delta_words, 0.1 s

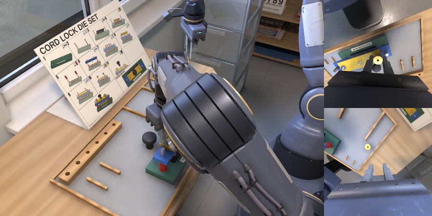R 102 579 930, 0 100 0, -28 0 96, 28. L 18 607 558, 0 100 0, -81 0 -59, 27. Base. Camera 740, 0 67 74, 100 0 0

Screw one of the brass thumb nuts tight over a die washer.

R right 0 tipaway 0 L down 1 away 1 cw 11 close 26 B500500500
